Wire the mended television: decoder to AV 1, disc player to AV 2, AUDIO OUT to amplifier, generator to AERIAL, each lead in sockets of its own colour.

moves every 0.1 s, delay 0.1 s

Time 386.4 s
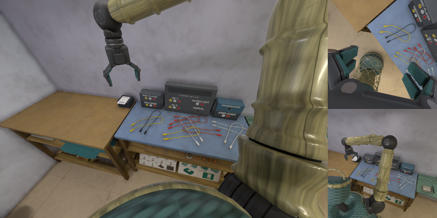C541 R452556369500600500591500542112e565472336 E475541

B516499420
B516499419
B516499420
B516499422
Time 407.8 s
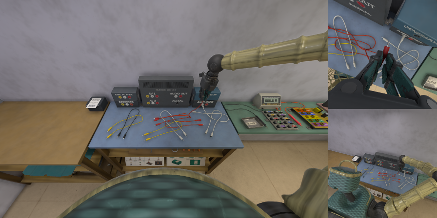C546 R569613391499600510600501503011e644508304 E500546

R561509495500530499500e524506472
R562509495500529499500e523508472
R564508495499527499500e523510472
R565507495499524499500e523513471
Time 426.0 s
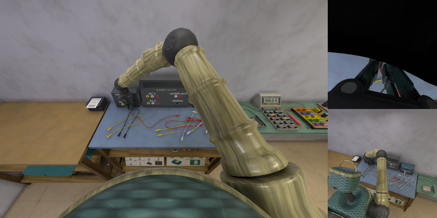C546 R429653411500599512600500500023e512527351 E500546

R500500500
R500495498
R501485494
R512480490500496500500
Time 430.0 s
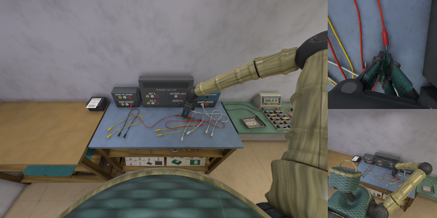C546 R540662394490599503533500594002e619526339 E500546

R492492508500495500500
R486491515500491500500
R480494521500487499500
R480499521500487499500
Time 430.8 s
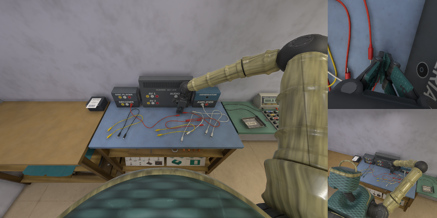C546 R530661405491600501512500599002e611531345 E500546

hold
hold
hold
R500500500500500500520
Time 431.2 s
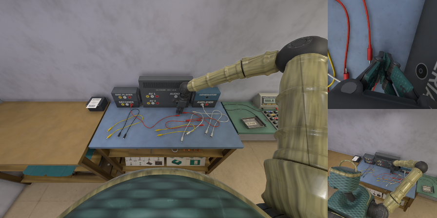C546 R530662405491600501512500599002e611532345 E500546

hold
hold
hold
hold
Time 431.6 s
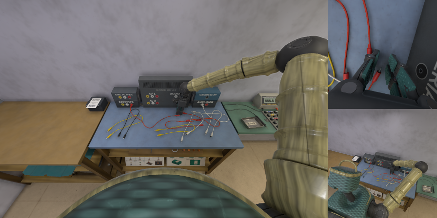C546 R530662405491600501512500599026e611532345 E500546

hold
R506500498
R512500496
R515500496
R515500496
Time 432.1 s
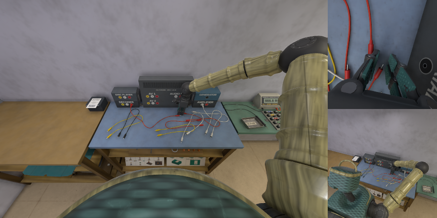C546 R534662404491600501512500599026e613532344 E500546

R515501496
R516501496
R516501496
R516501496e514503492
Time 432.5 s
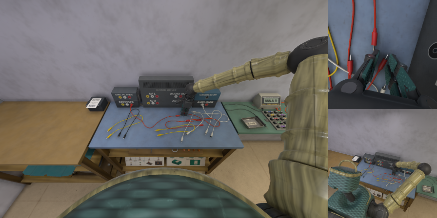C546 R541662402491600501512500599026e619531341 E500546

R515501496
R513502496
R508502498
R503502499
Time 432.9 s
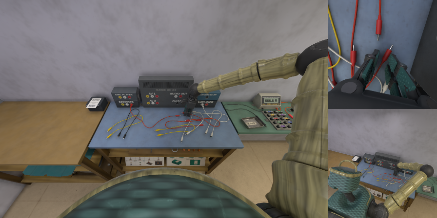C546 R546662401491600501512500599026e623531338 E500546

hold
hold
R501501500500504500500
R501501500500509500500
R500501499500511500500
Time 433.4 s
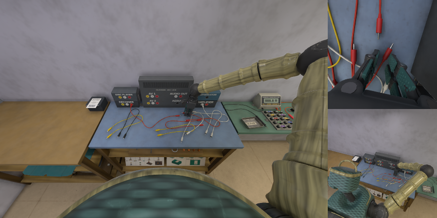C546 R547662401491600502516500599026e623530338 E500546

R499500499500512500500
R499500500500511500500
R500500500500510500500
R500501500500506500500e501501500
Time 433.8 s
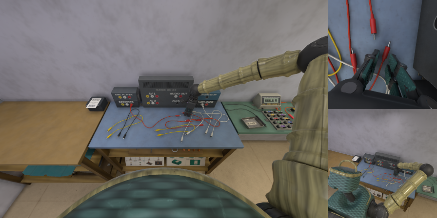C546 R547662401491600503532500595026e621528338 E500546

hold
R499502500
hold
hold
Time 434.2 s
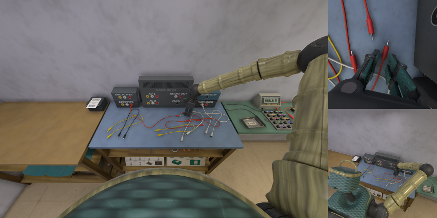C546 R547662401492600503536500593026e622528338 E500546

R499502500500500501490
R499502500500500501490
R499502500500500500490
R499501499500500500484
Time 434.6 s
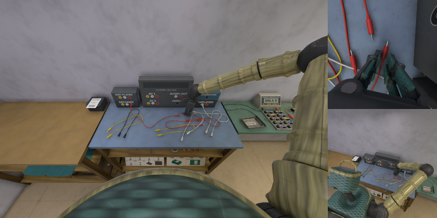C546 R547662401491600503536500593016e622529338 E500546

hold
hold
R500495500
R500484500
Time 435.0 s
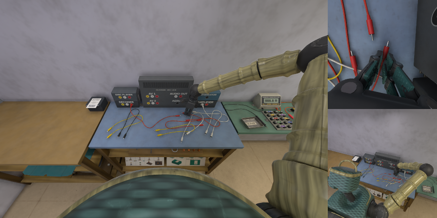C546 R547662401491600503536500593011e622528338 E500546

R490472500
R473465499e489480498
R455466498e476481506
R442469497e465481512
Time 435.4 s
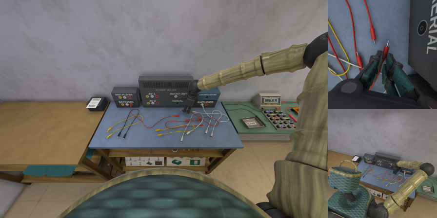C546 R542652401491600504536500593011e620523336 E500546

R437473497e459483514
R436473497e457484513
R438468497500501501500e459482509
R443461496500503501500e464479504
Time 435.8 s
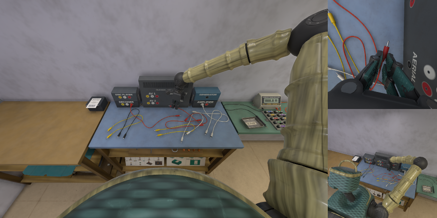C546 R513638399492600503536500593011e599512342 E500546

R456451495500506500500e474475496
R473442494500509500500e487469485
R491434494500511501500e501466476
R507433494500513501500e512467471
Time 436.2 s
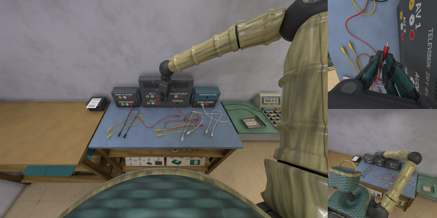C546 R497615397492600505545500589011e592499336 E500546

R518434494500514500500e519469468
R523435495499514500500e520471466
R526435496499514500500e520474465
R530437497499514499500e521477465
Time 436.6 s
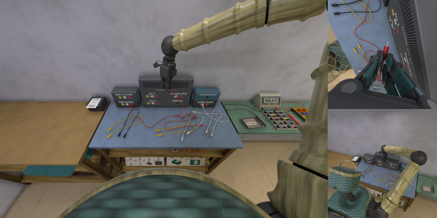C546 R504587394492599506563500578011e601487322 E500546

R534440497500515499500e521479465
R538441498500516499500e521481465
R540444499499515500500e520485466
R541448501499514500500e518488469
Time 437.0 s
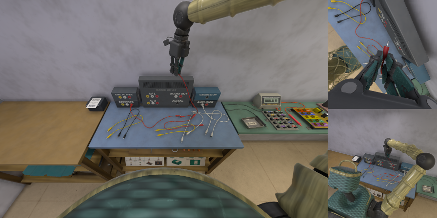C546 R518561393494599508578500562011e610479307 E500546

R536458501500512499500e514491475
R527470501500509499500
R516483501500506499500
hold
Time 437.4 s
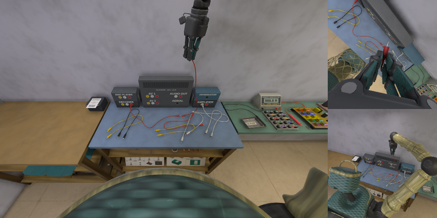C546 R532545393495599509587500549011e615476299 E500546

R501499501
hold
hold
hold
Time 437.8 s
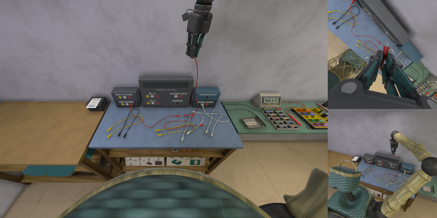C546 R533544393495600508588500548011e614475298 E500546

hold
hold
hold
hold
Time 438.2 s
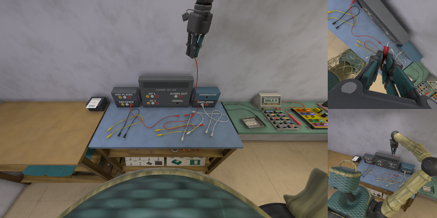C546 R533544393495600509588500548011e614475298 E500546

hold
R506490503500502500500
R514478507500505500500
R526464510500509500500e504497491
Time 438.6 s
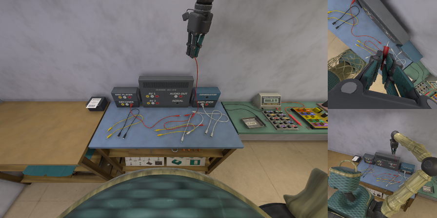C546 R534542394496600509588500547011e615475298 E500546

R536457511500511500500e506497488
R545457509500512500500e509496484
R550462504500512499500e512497482
R552470497500511499500e517500480
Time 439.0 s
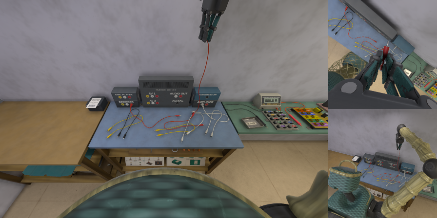C546 R548526398496600509594501533011e617474292 E500546

R551478493500510499500e520502478
R551485489500508499500e522504477
R549490487500507499500e523506477
R546494485500506499500e524508477
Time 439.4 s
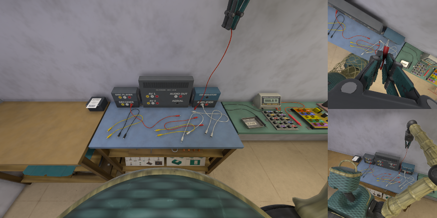C546 R571516395498599510598501519011e626475284 E500546

R545498483500506499500e524510477
R545502482500505499500
R544505480500505500500
R543511478500505500500e534524478
